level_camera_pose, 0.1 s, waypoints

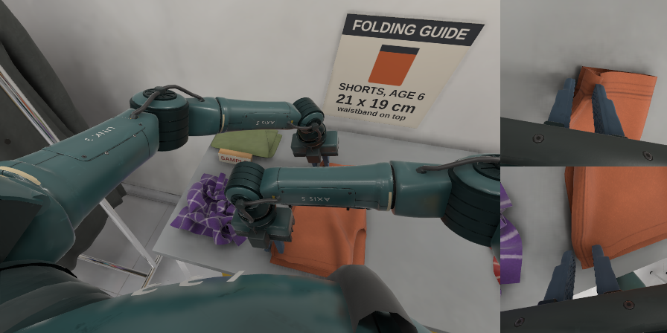R 52 510 224, 27 96 -7, 92 -28 -25, 22. L 202 505 469, 38 91 17, 90 -33 -29, 22. Base. Head 22 48. Camera 1318, 0 74 67, 100 0 0
R513627306527596493592472475022 L550626367538591517590467471022 B500500500 E500500

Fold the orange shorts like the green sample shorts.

R510627307516599497595484474022 L547626369533592520592473472022 E499500
